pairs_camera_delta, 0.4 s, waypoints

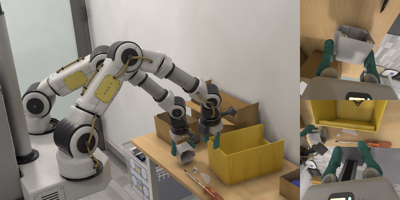R 209 141 1614, 9 79 60, 64 41 -64, 33. L 126 186 1799, 15 82 55, -91 33 -24, 65. Camera 939, -8 -92 -39

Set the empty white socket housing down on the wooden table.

R: position x=+0 y=+0 z=+0 rotation rx=-0.1 ry=+0.0 rz=+0.0 | L: position x=-8 y=+16 z=+17 rotation rx=-11.2 ry=-8.6 rz=-1.2 grip=-9
